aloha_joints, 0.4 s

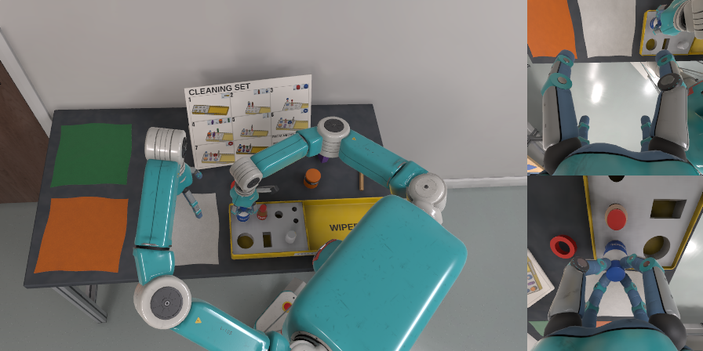R joints 76 22 -65 87 76 -95 -15, 445 -25 911, 0 0 -100, -3 100 0, 20, tips 0 -17 122, 18 0 123, 0 17 123, -16 0 123. L joints 111 48 -70 72 -69 110 -37, 491 174 1222, 0 0 -100, 0 -100 0, 126, tips 0 73 123, 73 0 123, 0 -73 123, -73 0 123. Torso joints 442. Base. Camera 87 436 2167, 27 -41 -87, -75 -66 8
[1.941, 0.833, -1.218, 1.250, -1.204, 1.927, -0.647, 1.00, 0.000, 0.073, 0.123, 0.073, 0.000, 0.123, 0.000, -0.073, 0.123, -0.073, 0.000, 0.123, 1.327, 0.386, -1.133, 1.519, 1.334, -1.665, -0.263, 0.16, 0.000, -0.017, 0.122, 0.018, 0.000, 0.123, 0.000, 0.017, 0.123, -0.016, 0.000, 0.123, 0.442, 0.000, 0.000, 0.000]

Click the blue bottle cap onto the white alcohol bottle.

[1.941, 0.833, -1.219, 1.250, -1.204, 1.927, -0.647, 1.00, 0.000, 0.073, 0.123, 0.073, 0.000, 0.123, 0.000, -0.073, 0.123, -0.073, 0.000, 0.123, 1.326, 0.386, -1.134, 1.518, 1.334, -1.665, -0.264, 0.33, 0.000, -0.027, 0.123, 0.028, 0.000, 0.123, 0.000, 0.028, 0.123, -0.028, 0.000, 0.123, 0.442, 0.000, 0.000, 0.000]
